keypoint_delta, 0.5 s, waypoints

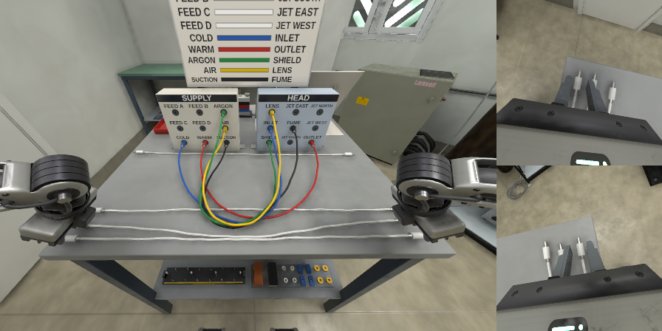R 407 360 199, 57 82 0, 1 0 -100, 28. L -420 360 192, -57 82 0, -1 0 100, 28. Base. Head 0 40. Camera 402, 0 64 76, 100 0 0

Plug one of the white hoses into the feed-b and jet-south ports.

R499525500500501501500501501 L500526501501500499501500499 B500500500
